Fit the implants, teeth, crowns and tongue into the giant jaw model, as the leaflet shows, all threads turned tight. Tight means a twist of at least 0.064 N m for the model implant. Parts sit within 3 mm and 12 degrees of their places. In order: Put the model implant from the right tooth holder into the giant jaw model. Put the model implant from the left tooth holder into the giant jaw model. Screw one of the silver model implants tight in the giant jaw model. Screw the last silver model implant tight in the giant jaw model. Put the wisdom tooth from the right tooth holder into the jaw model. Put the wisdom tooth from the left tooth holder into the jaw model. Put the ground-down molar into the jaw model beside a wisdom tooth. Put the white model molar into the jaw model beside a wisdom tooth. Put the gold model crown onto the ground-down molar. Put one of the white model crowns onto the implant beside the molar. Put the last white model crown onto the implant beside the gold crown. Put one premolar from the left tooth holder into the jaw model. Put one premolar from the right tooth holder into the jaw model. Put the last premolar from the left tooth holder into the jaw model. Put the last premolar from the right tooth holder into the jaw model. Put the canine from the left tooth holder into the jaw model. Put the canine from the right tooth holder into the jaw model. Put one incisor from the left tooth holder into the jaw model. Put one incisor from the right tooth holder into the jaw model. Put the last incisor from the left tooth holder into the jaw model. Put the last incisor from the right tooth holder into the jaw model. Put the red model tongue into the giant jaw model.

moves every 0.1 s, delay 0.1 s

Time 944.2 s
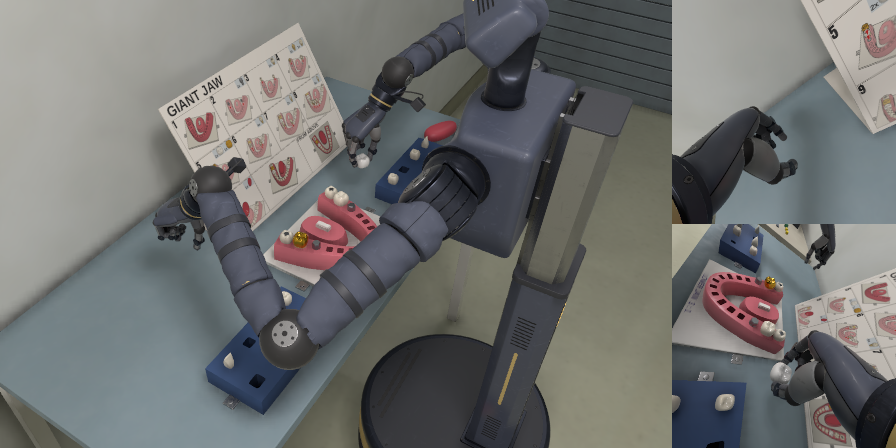C542 R517721557501600500418501443016t515525624i515567626m506545563r490543556l478542551e588668632 L425717485500600500587500451020t515478624i515429625m507457574r490460566l479461560e483695406

R489501447500493501500e442506480
R491507454500494501500e451508478
R494512470
R498515487499499500500i502489497
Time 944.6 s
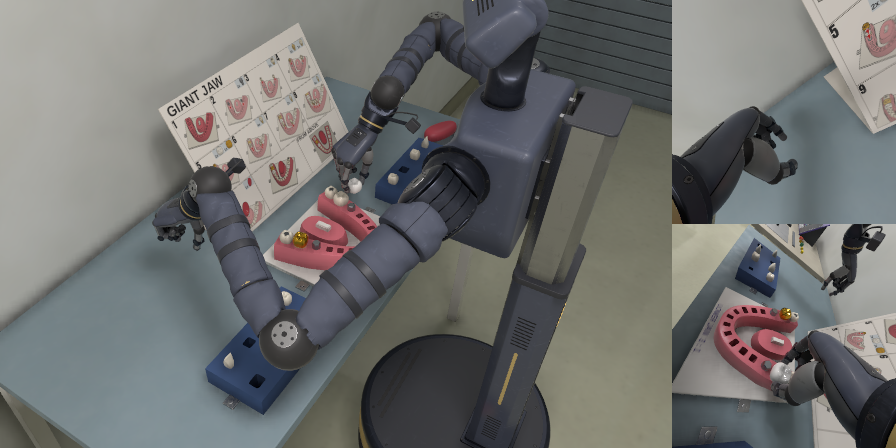C542 R512722533500600500424501434016t515525624i515567626m506545563r490543556l478542551e562670623 L425717484500600500587500451020t515478624i515429625m507457574r490460566l479461560e483695406

R501510497i502490498
R500503501
Ri501491498
R500500500
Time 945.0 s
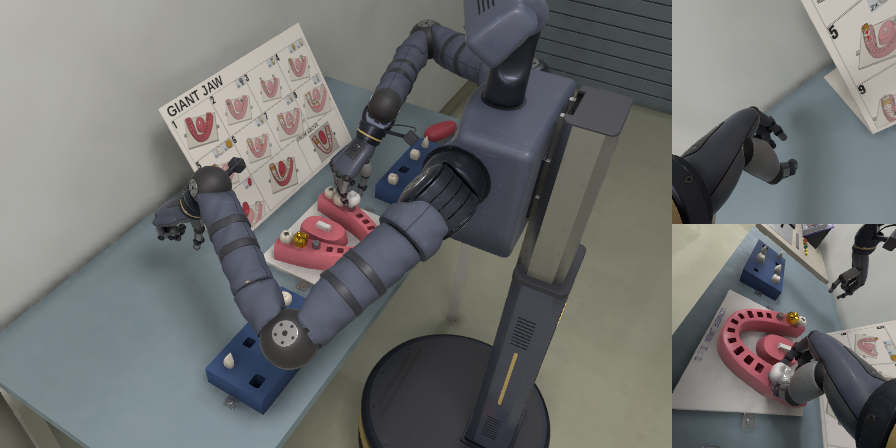C542 R511726530500600500425500434016t515525624i515567626m506545563r490543556l478542551e558673621 L425717485500600500587500451020t515478624i515429625m507457574r490460566l479461560e483695406

hold
hold
hold
R500503499500502500500
